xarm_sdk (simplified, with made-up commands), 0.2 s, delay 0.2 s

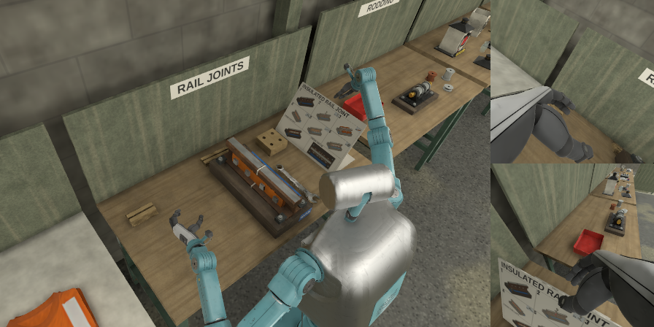R 617 -592 308, 47 34 -82, 6 -93 -35, 30, tips 15 24 124, 23 69 125, 6 69 125. L 548 332 181, 62 -74 -26, -77 -64 0, 72, tips 15 -3 125, 24 -90 125, 6 -90 125. Base. Camera -112 736 1329, 47 -48 -74, -64 -76 8
right.set_servo_cartesian([616.9, -591.7, 307.8, -156.7, -27.2, -7.8])
right.set_gripper_position(264)
right.move_thumb(14.8, 24.1, 124.1)
right.move_index(23.5, 68.7, 125.0)
right.move_middle(6.3, 69.0, 125.0)
left.set_servo_cartesian([548.4, 332.3, 180.7, 179.9, -75.2, -49.9])
left.set_gripper_position(638)
left.move_thumb(15.0, -3.3, 124.5)
left.move_index(24.0, -90.4, 125.0)
left.move_middle(6.2, -90.3, 125.0)
base.move(0.0, 0.0, 0.0)

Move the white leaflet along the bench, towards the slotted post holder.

right.set_servo_cartesian([625.8, -600.2, 290.7, -159.3, -26.3, -9.5])
right.set_gripper_position(267)
right.move_thumb(14.5, 24.5, 124.0)
right.move_index(23.5, 68.9, 125.0)
right.move_middle(6.3, 69.4, 124.9)
left.set_servo_cartesian([548.3, 332.3, 180.8, 179.9, -75.2, -49.9])
left.move_thumb(15.3, -3.7, 124.5)
left.move_index(23.9, -90.0, 125.3)
left.move_middle(6.2, -90.5, 125.0)
base.move(0.0, -0.1, 0.0)
